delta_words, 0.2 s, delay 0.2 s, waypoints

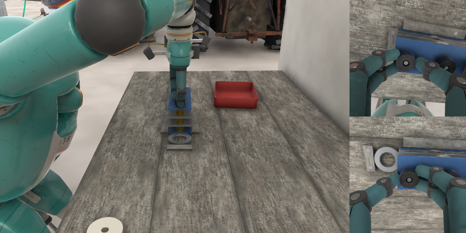R 8 288 735, 0 100 4, -8 -4 100, 20, tips 0 -19 146, 12 19 147, -12 18 147. L 11 288 855, -1 100 -4, 9 -4 -100, 21, tips 0 19 145, 12 -19 146, -12 -19 146. Base. Camera 385, -1 42 91, 100 2 0

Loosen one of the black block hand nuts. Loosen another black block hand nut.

R right 1 down 1 ccw 26 tipright 1 close 20t500537477i500469485m500471485 L down 1 ccw 26 tipleft 1 close 19t500466479i500529486m500528486 B499500500
